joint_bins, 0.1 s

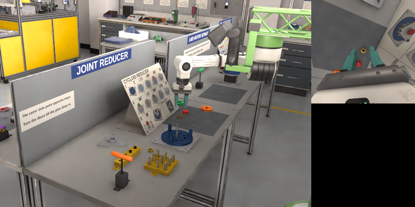R joints 78 81 -94 111 -99 89 -78, 703 -147 943, 0 1 -100, 93 36 0, 40. Torso joints 432. Base. Camera 364 1418 1570, 27 -89 -36, -95 -31 4

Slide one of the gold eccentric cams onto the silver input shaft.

130 125 127 125 125 127 140 108 128 128 128 128
